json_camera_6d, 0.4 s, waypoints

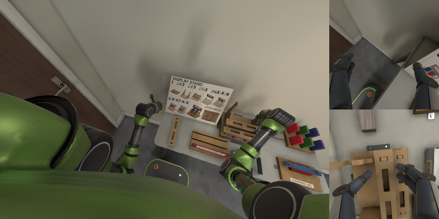R 624 118 741, 21 59 78, -31 79 -53, 52, tips 0 -35 145, 12 35 147, -12 35 146. L -78 -22 827, -17 -4 98, 95 -26 16, 126, tips 0 75 145, 12 -74 147, -12 -74 147. Base. Camera 808, 0 -52 -86
{"right": {"position": [0.624, 0.118, 0.741], "rotation": [0.929, 0.131, -0.346, -0.307, 0.793, -0.525], "gripper": 0.052, "thumb": [0.000, -0.035, 0.145], "index": [0.012, 0.035, 0.147], "middle": [-0.012, 0.035, 0.146]}, "left": {"position": [-0.078, -0.022, 0.827], "rotation": [-0.246, -0.966, -0.082, 0.954, -0.257, 0.155], "gripper": 0.126, "thumb": [0.000, 0.075, 0.145], "index": [0.012, -0.074, 0.147], "middle": [-0.012, -0.074, 0.147]}, "base": [0.000, 0.000, 0.000]}

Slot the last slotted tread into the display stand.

{"right": {"position": [0.522, 0.098, 0.736], "rotation": [0.937, -0.261, -0.232, 0.120, 0.865, -0.488], "gripper": 0.053, "thumb": [0.000, -0.035, 0.145], "index": [0.012, 0.034, 0.147], "middle": [-0.012, 0.034, 0.147]}, "left": {"position": [-0.079, -0.022, 0.827], "rotation": [-0.247, -0.966, -0.082, 0.954, -0.257, 0.154], "gripper": 0.126, "thumb": [0.000, 0.075, 0.145], "index": [0.012, -0.074, 0.147], "middle": [-0.012, -0.074, 0.147]}, "base": [0.000, 0.000, 0.000]}
